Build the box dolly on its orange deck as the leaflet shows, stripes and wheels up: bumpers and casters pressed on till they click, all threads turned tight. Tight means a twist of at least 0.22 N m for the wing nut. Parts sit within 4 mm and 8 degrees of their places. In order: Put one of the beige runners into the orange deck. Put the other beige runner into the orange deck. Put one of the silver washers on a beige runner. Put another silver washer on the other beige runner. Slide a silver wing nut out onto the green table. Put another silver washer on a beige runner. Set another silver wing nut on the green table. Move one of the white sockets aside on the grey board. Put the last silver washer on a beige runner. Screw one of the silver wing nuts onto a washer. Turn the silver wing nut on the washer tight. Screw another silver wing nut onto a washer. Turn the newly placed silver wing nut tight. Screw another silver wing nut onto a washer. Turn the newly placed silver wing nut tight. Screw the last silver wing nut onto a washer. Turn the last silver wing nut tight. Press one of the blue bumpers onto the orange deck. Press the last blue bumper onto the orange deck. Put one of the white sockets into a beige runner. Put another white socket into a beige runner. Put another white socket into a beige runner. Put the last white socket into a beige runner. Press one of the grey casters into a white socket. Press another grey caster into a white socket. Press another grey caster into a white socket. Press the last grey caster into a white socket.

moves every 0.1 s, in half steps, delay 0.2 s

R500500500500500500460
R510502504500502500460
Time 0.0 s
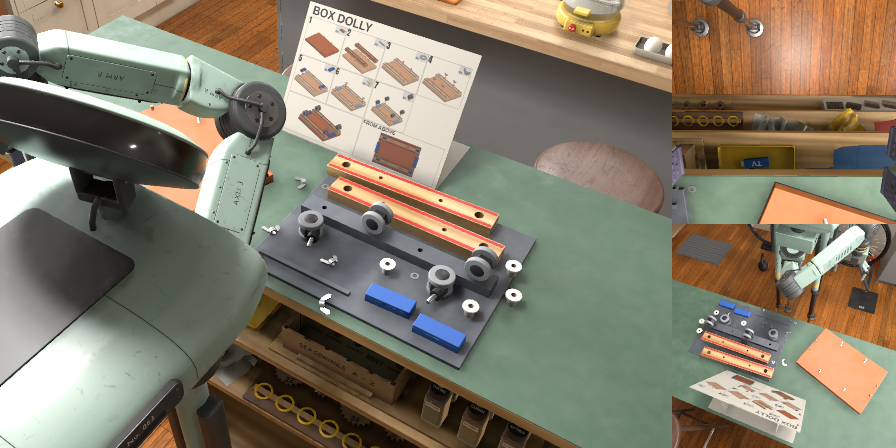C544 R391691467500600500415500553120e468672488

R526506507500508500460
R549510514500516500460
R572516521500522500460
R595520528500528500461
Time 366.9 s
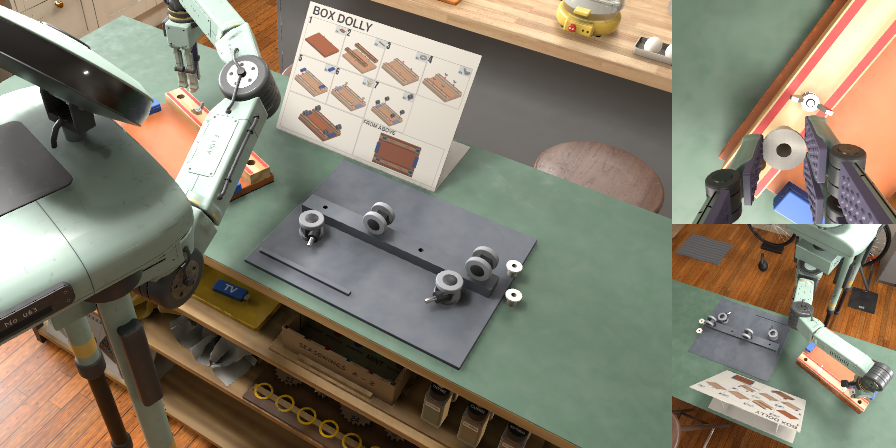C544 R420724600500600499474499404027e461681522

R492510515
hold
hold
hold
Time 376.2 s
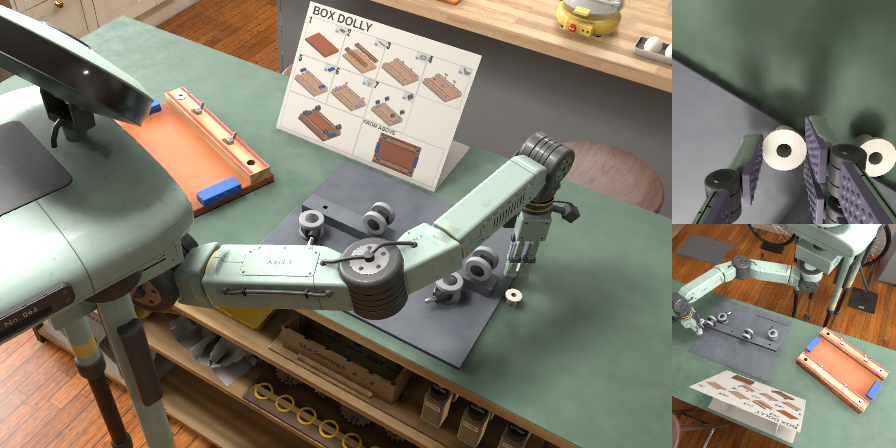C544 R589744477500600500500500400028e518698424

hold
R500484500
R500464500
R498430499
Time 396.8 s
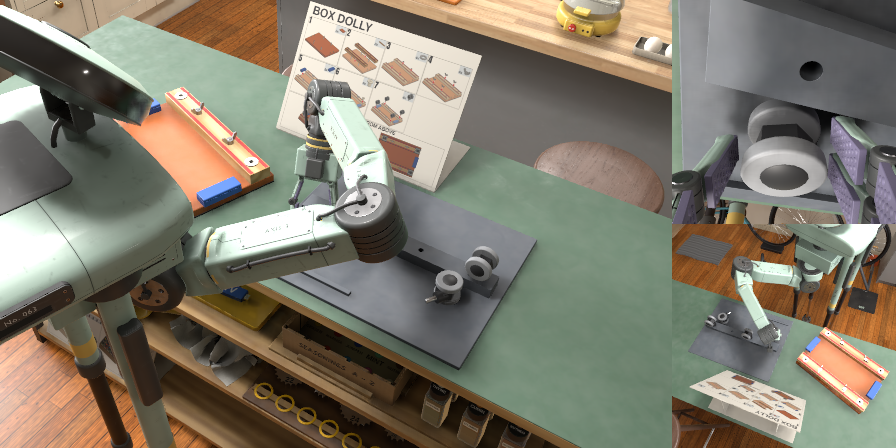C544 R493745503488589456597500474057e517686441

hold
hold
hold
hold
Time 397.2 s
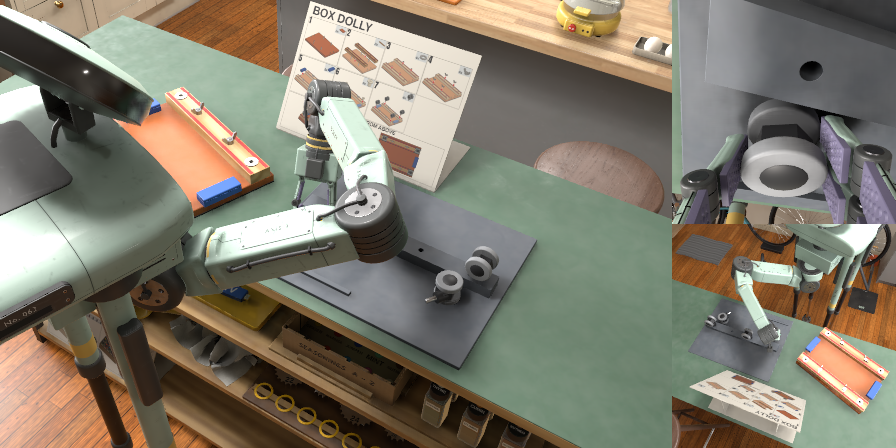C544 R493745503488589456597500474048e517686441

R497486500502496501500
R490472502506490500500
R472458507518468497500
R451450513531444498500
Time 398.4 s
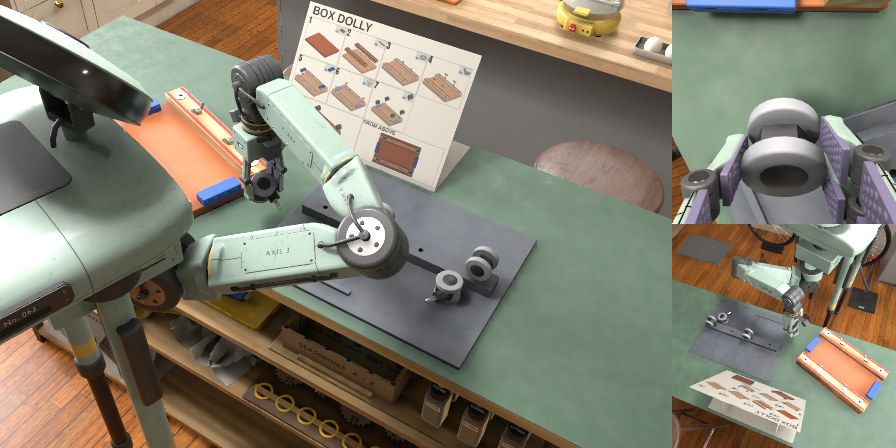C544 R466726509495600507574499568048e518692434

R419462517514418547500
R419462514506418548500
R420462512500416548500
R421464511494418546500
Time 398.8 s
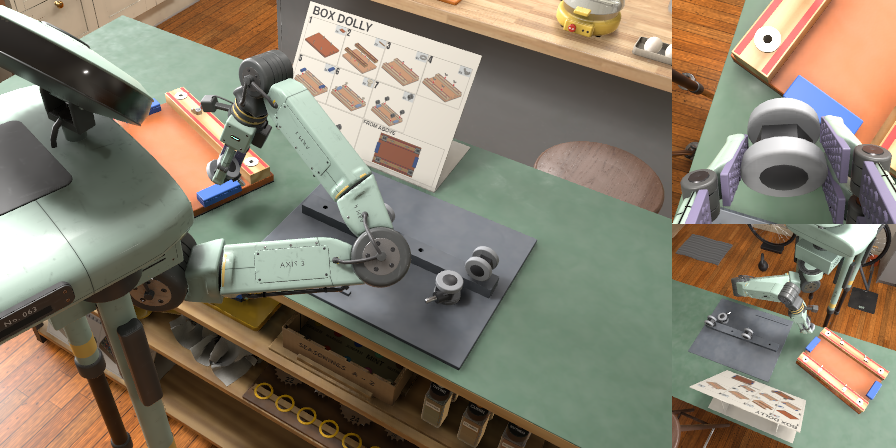C544 R449718513459591509521499598048e522712448

R427466510487424542500
R437470508485434535500
R455478506486452525500
R472486502490472515500
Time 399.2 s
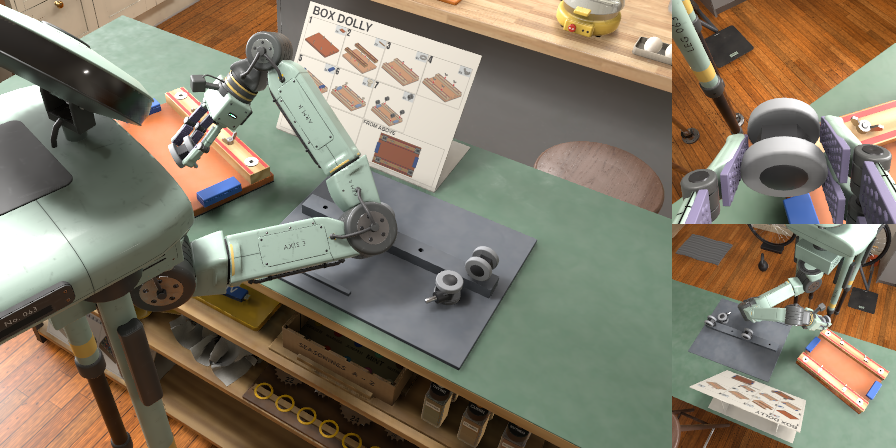C544 R432710515435571473460499592048e516723477

R489492501496488507500
hold
R500500500
hold
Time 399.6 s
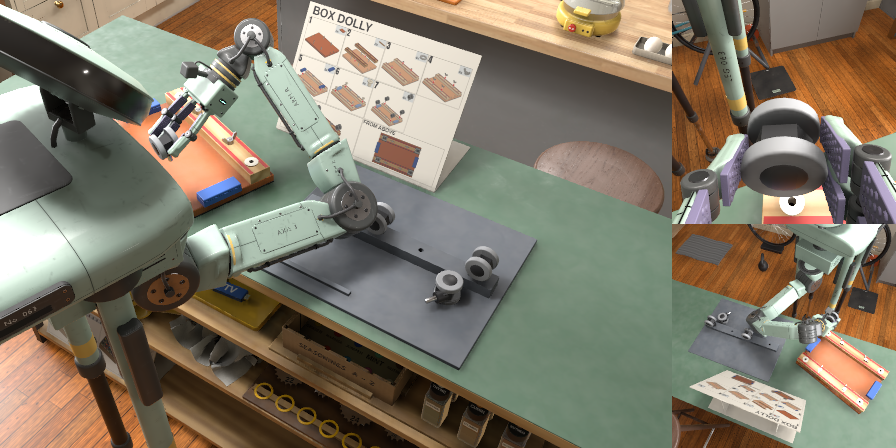C544 R425707516436560451439499579048e509726491

hold
hold
Re507482492
Re518454473
Re527434463
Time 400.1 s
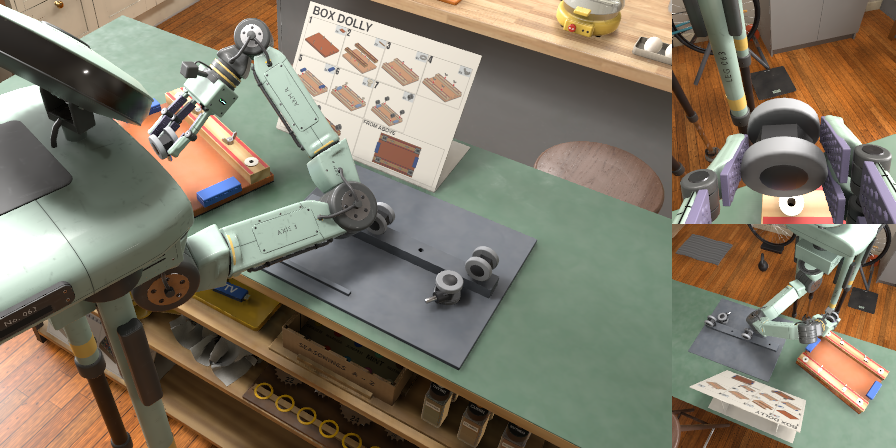C544 R425707516436560452439498579048e509726491

Re522428460
Re516428464
Re510426464
Re506424463
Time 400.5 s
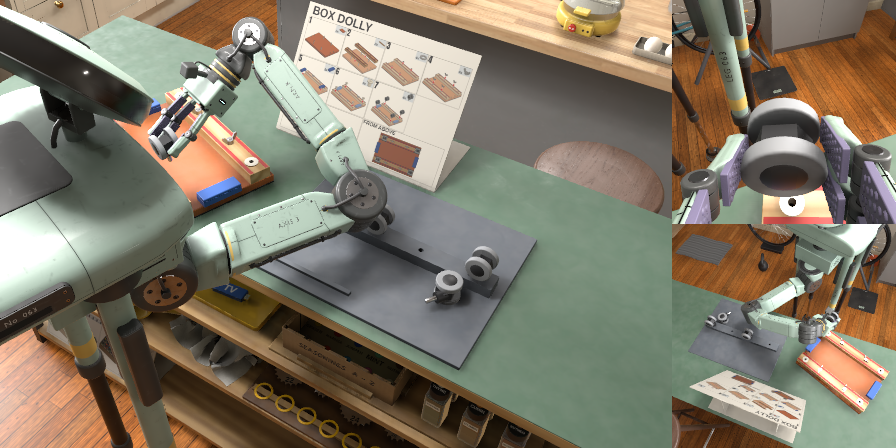C544 R425707516436560451439499579048e513714484

Re499422465
Re497440473
hold
hold
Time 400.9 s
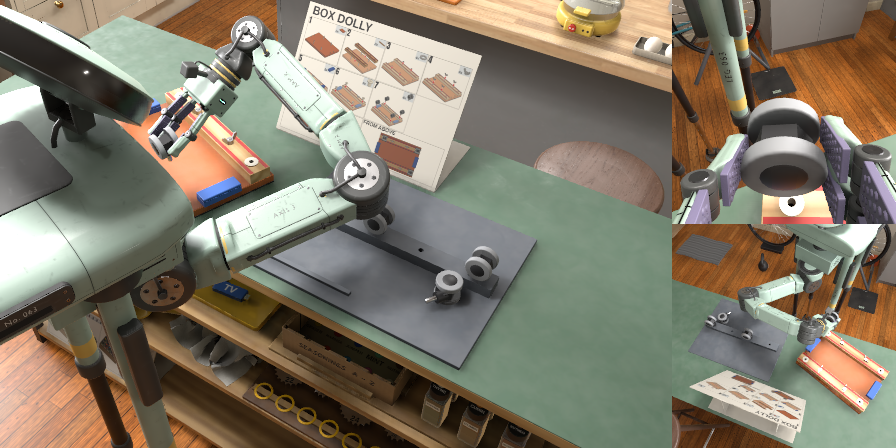C544 R425707516436560451439499579048e514698476

R500502500
R500512500497500503500
R500526500495500506500
R499548502489500512500e510546501
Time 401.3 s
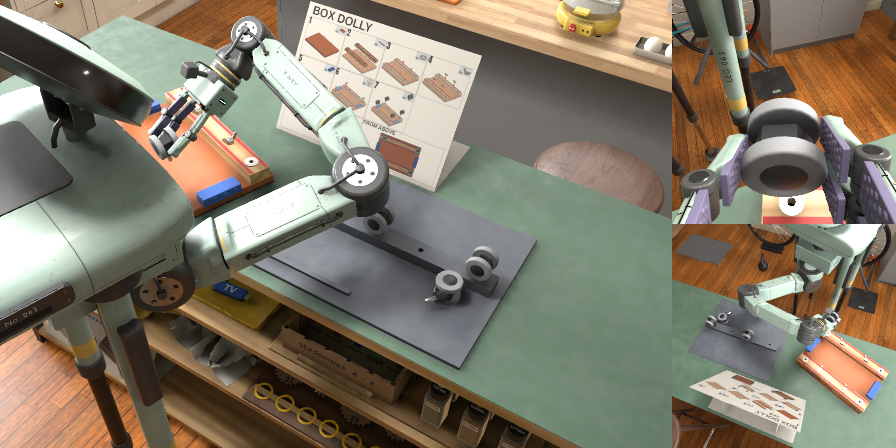C544 R425707516436559451439499579048e514695475

R498564499488500516500e511562499
R498556499490500515500e508558499
R500538500492500509500e506538500
R500518500
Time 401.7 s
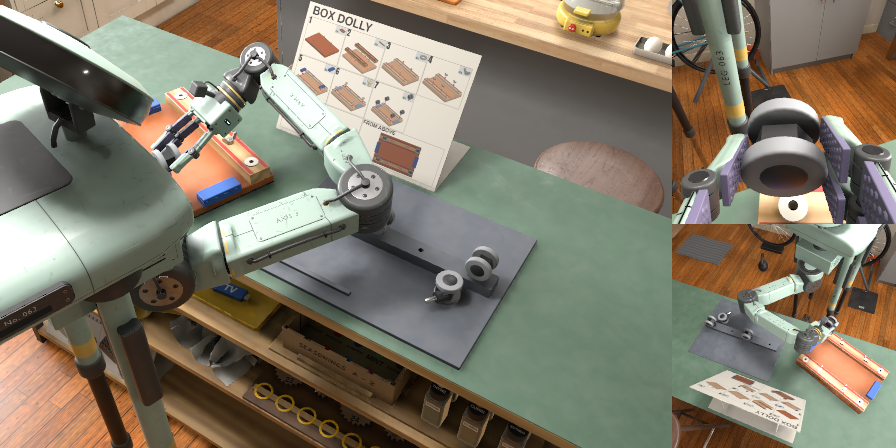C544 R425718516431549447439498579048e516705475

hold
hold
hold
hold
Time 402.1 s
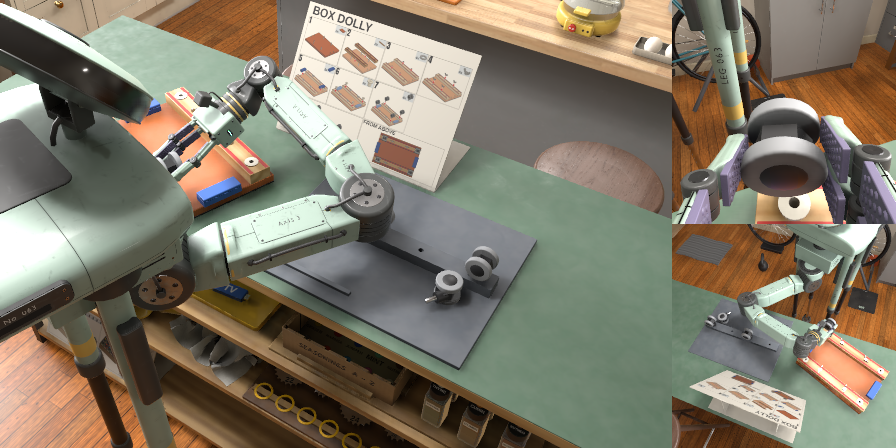C544 R425721516429546446439499579048e517710475

R501512498
R500526497500502500500
R500530497
R500528500
R500518500
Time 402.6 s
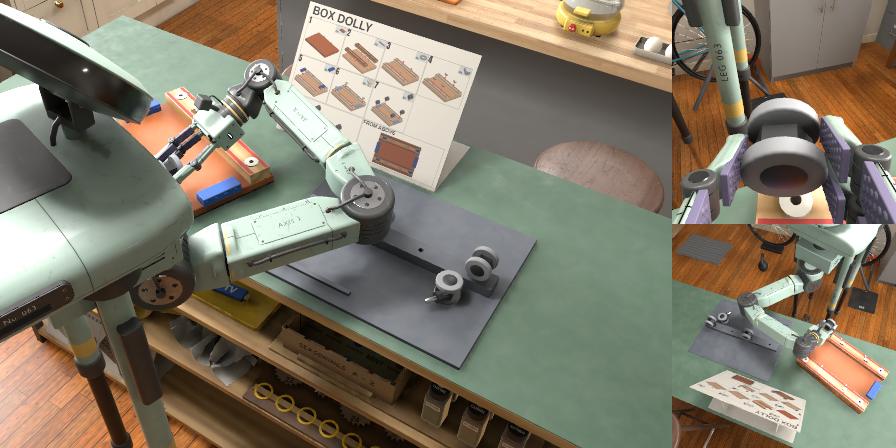C544 R425724516429546446439499579048e517711474

R500510500
R500510500
R500512500
hold
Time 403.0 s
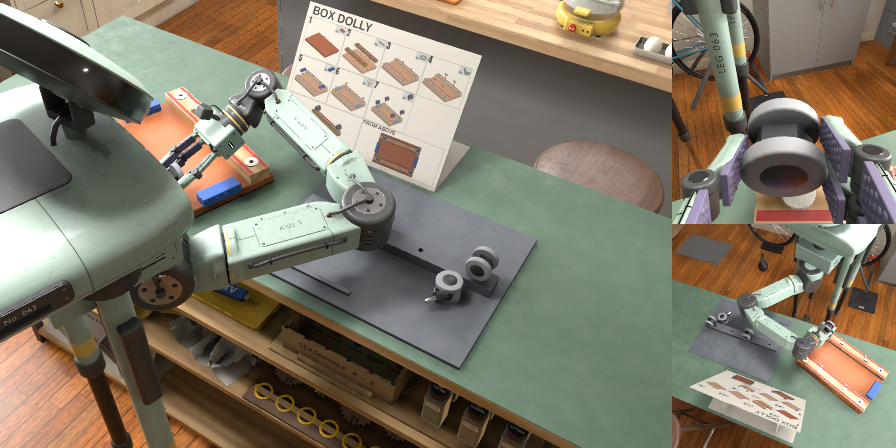C544 R425728516429546447440499580048e517714474

hold
hold
R500508500
R500516500e500504497
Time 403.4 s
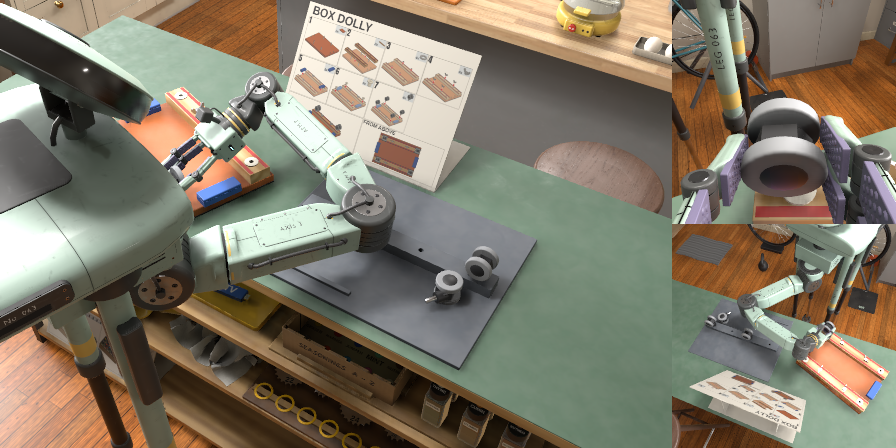C544 R425730516429546447440499580048e517715474

R500522500e501508498
R500522500e501510498
R500522500e503506500
R500522500
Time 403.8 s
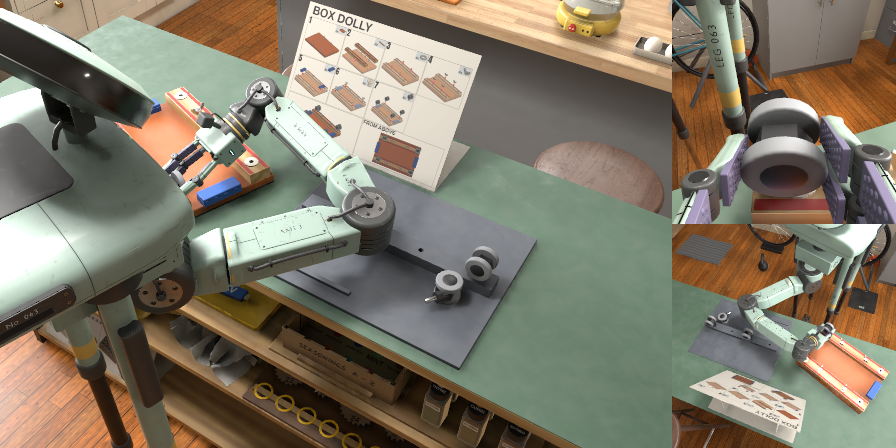C544 R425733516429546447440499580048e517716473

R500516500
R500508500
R500500500
R500494500
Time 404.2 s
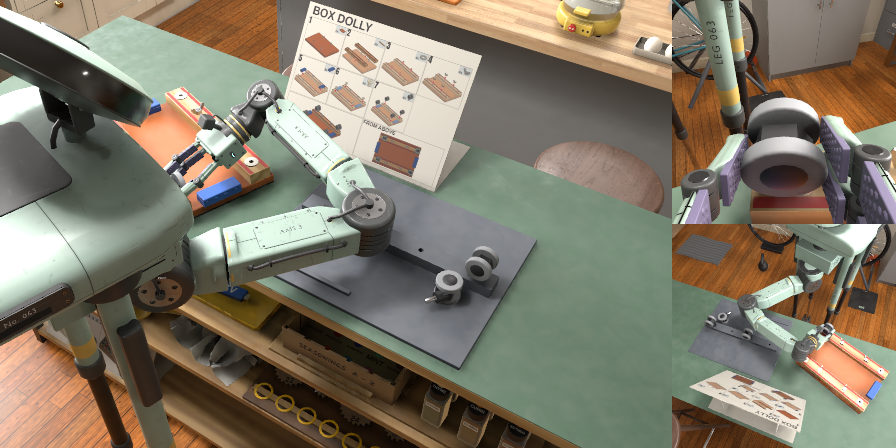C544 R425734516428545447440498580048e517717473

R500492500
hold
hold
R501496498
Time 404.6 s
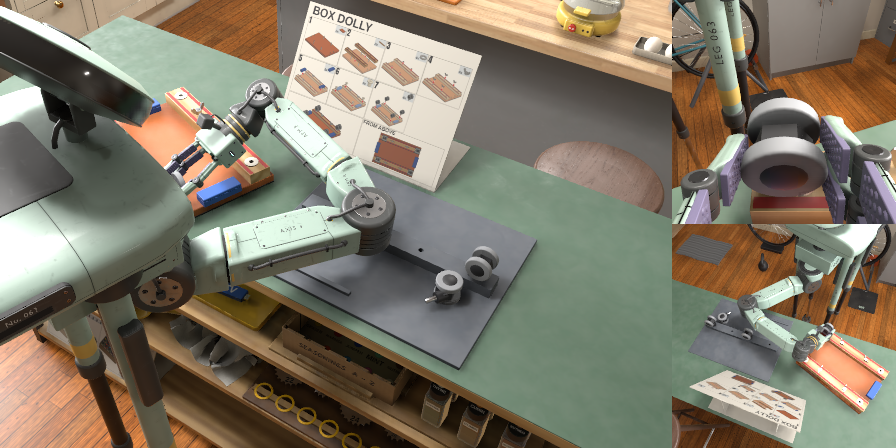C544 R425734516429546447440499580048e517716473

R501502498502500501511
hold
hold
hold
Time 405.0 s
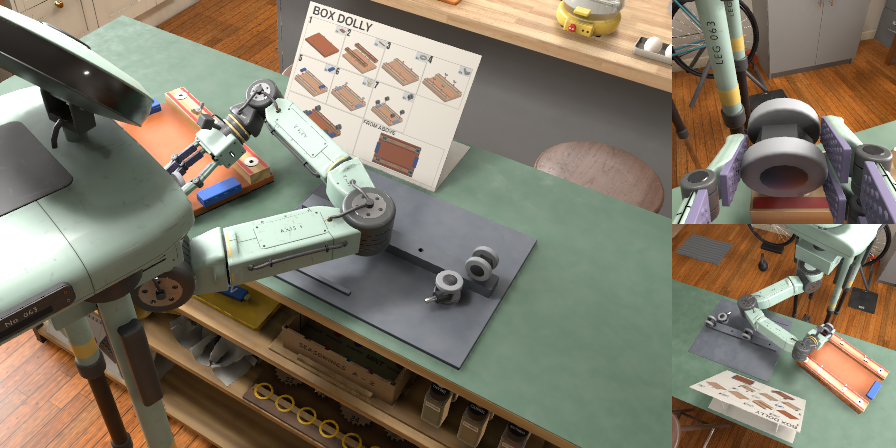C544 R425734516429546447440499580050e517717473

hold
hold
R509490508
R522478517
R533466526502500494500e496464507
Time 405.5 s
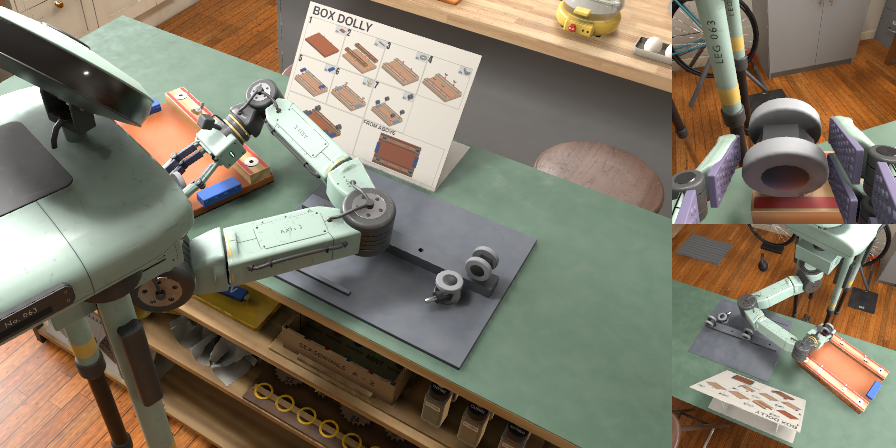C544 R425734516429546447440498580059e517717473

R540456530509500487500
R527456521524500470500
R515458510538500451500
R505458504546500439500e475366480
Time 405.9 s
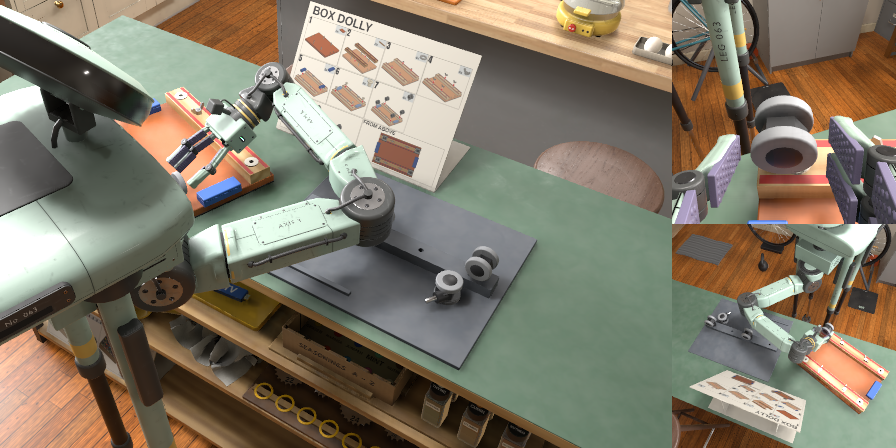C544 R432727521431551448440499580059e517710474

R503458503547500437500e466368475
R503468503538500451500e472416486
R503480503525500469500e487470502
R502492501510500485500e496496507
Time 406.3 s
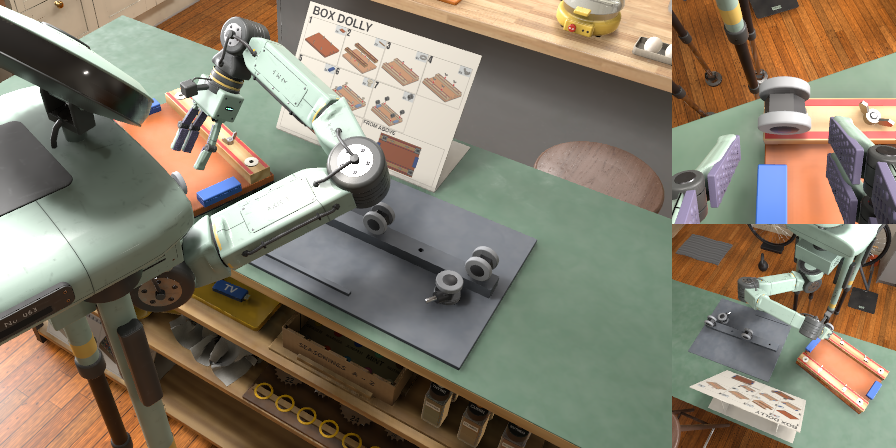C544 R434718522461587471439499579059e512684471

R500498500
hold
hold
R515502495501510498511
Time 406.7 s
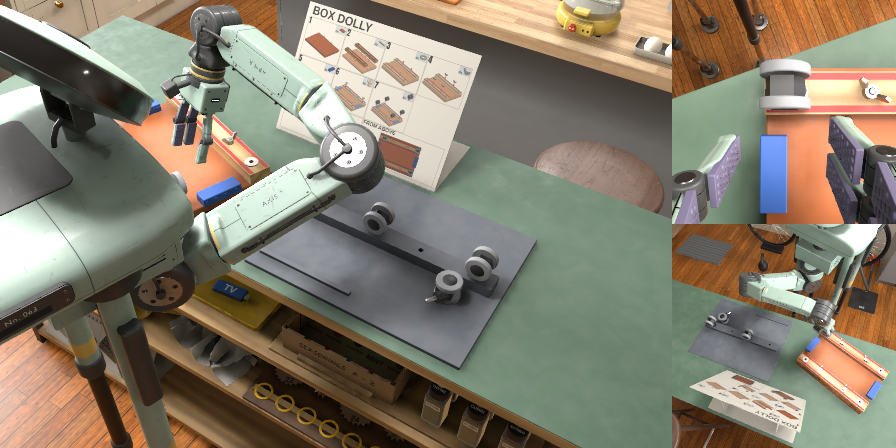C544 R434715523475595481439500579059e510680471

R533504487503526497500
R562506475504546493500
R586508466505562488500
R605510456505576486500e516508357
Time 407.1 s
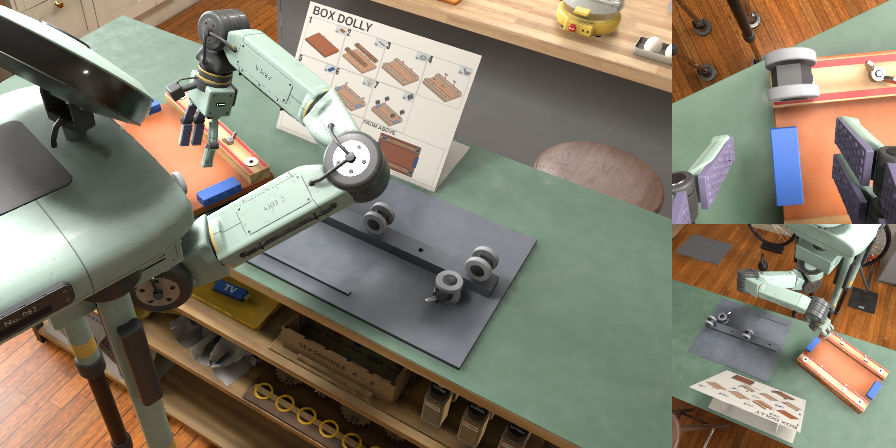C544 R439716521474595485450500587070e512680466

R613510450502584483500e506516359
R619512450499588483500e485500362
R620512451496588480500
R617512451492586482500
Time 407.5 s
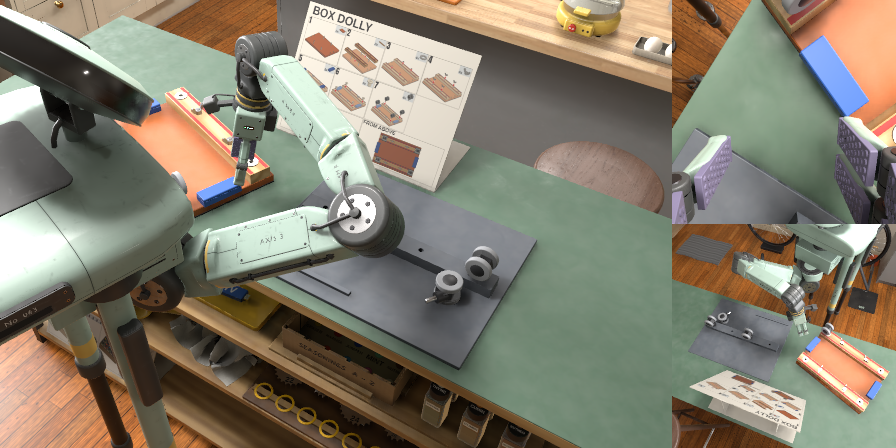C544 R462718511481598502507500600070e515681437

R619512450490586484500e465488419
R623512448486590485500e473498437
R620512448485588487500e471486454
R619512450484588488500e468472467
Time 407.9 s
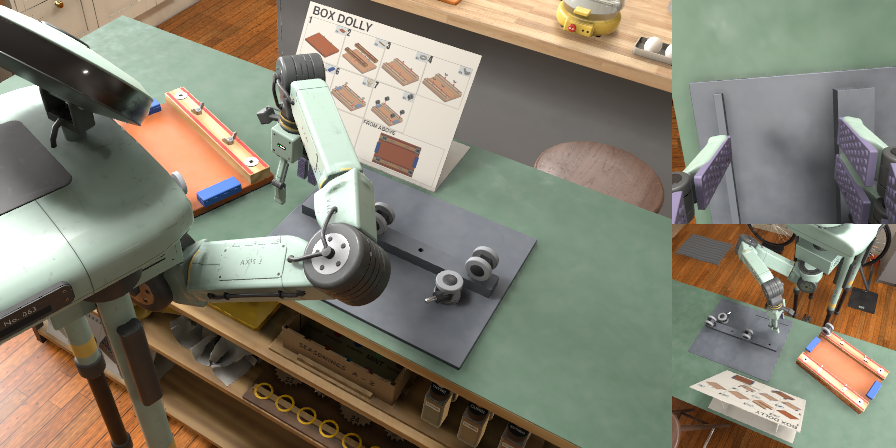C544 R488720500495600504566500575070e507679412

R620512448482588490500e485490484
R617512448481588494500e497498497
R617512448480588498500e498488509
R616510450480586501500e507494517
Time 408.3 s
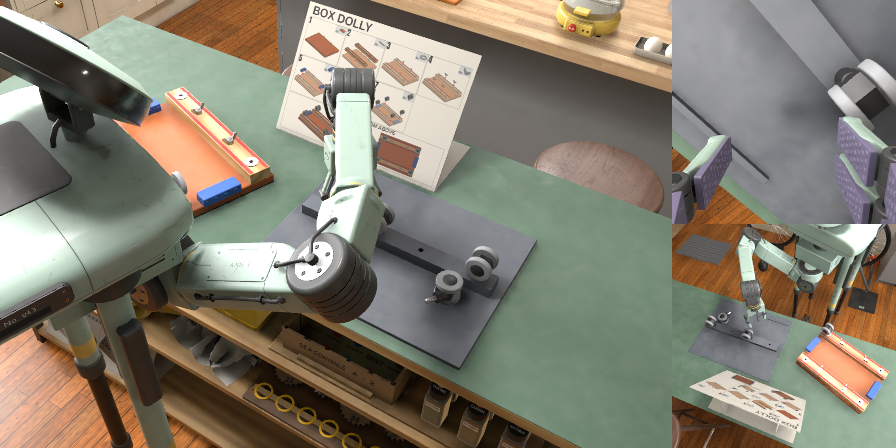C544 R513723488500600492599501517070e502677405

R614512451482586503500e514502526
R617514451482588505500e521506534
R614512451482586508500
R605512456486578509500
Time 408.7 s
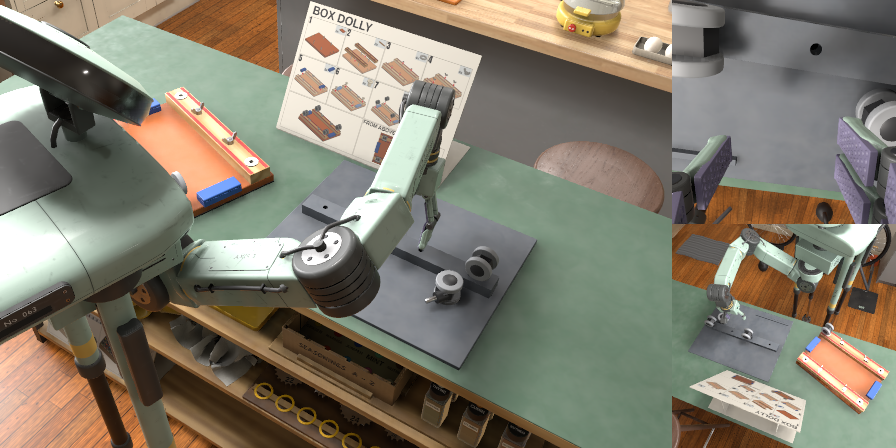C544 R538726476488598482588502452070e503676407

R595516461489572509500
R565522475492548506500
R533522489496524502500
R514514499498510499500
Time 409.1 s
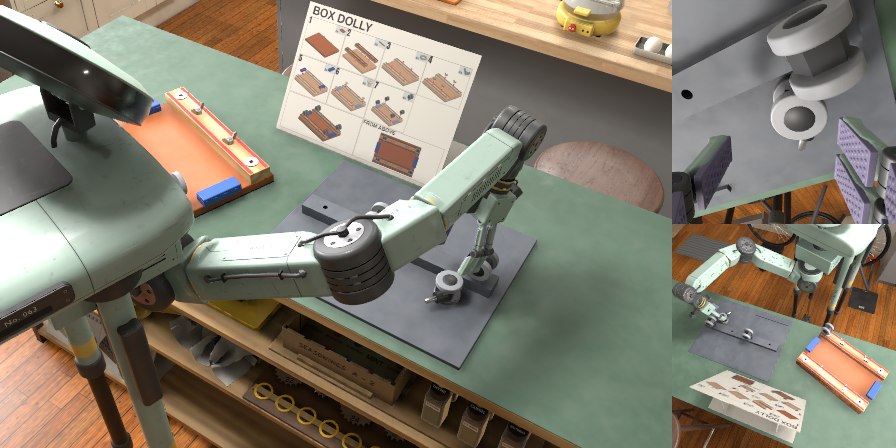C544 R559729467470594485548501413070e510680416

R504504501
hold
hold
hold
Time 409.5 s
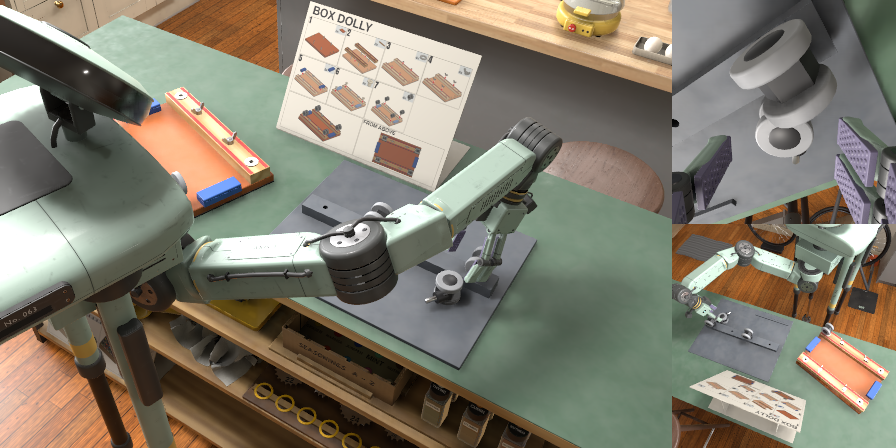C544 R562731466469594486542500409070e511683418

hold
R500500503
hold
hold
hold
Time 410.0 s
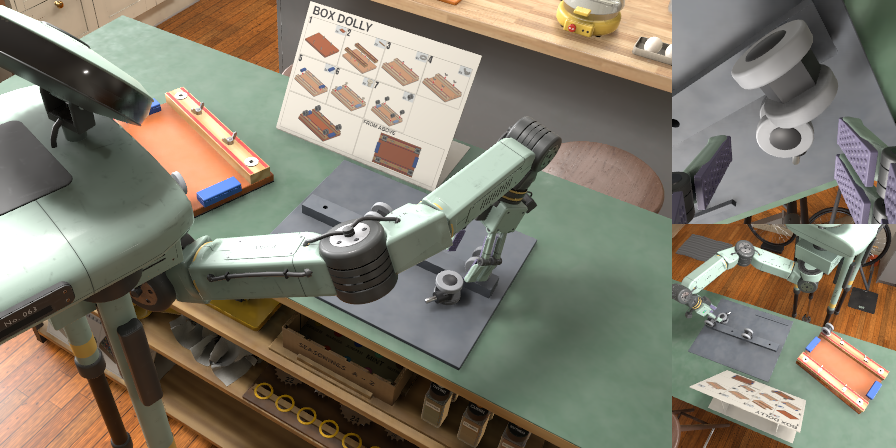C544 R562731466469594486542500409070e511683418

R495510496
R488522492
R485536490
R482542490
R484546491
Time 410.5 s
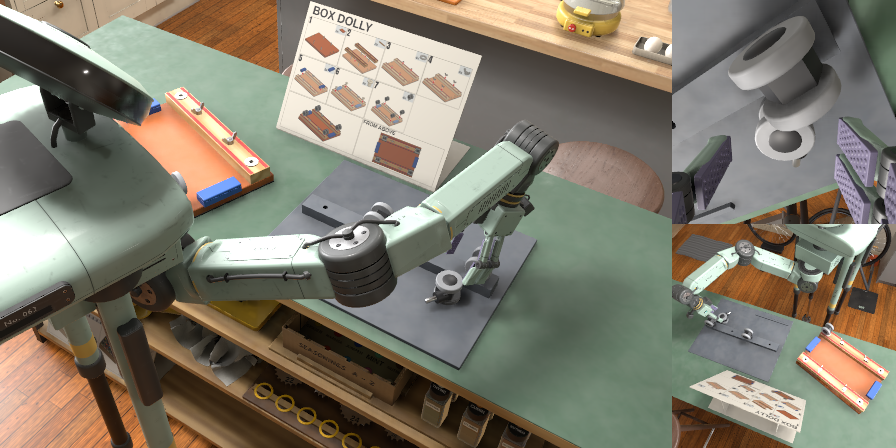C544 R561733465469594486542500409070e511683416

R485544492
R487538494
R490530496
R494516498
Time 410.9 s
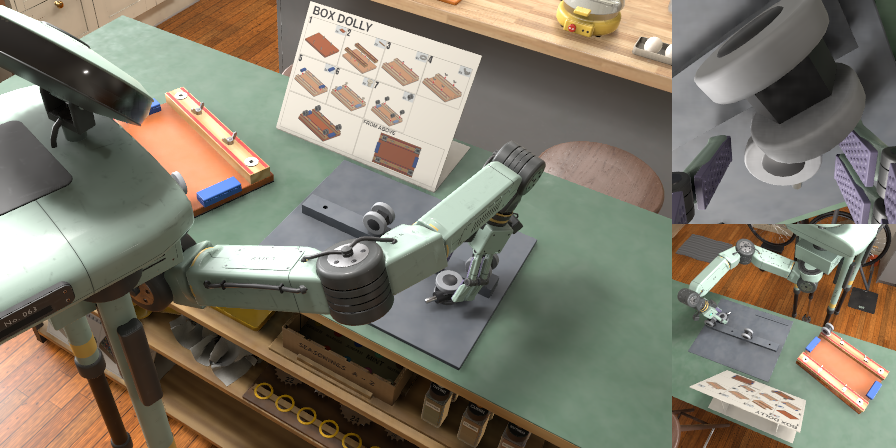C544 R558743463469594486542500409070e510686411

hold
hold
R500500500500500500465
R500500500
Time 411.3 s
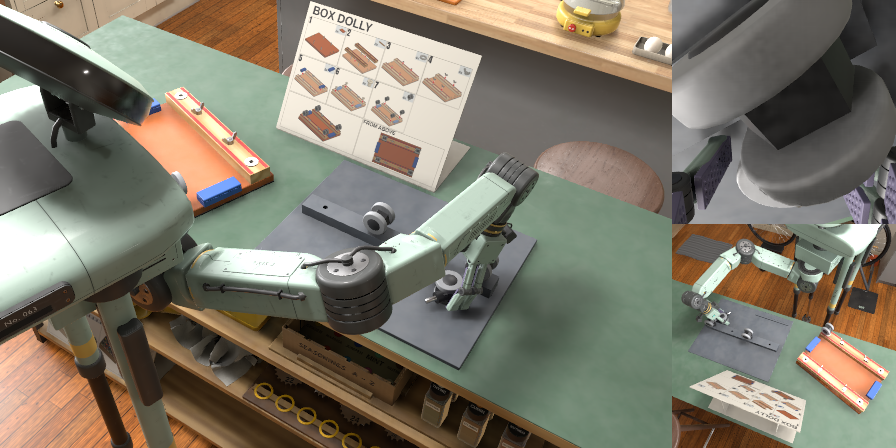C544 R556747463469594486542500409070e510688409

hold
hold
hold
hold
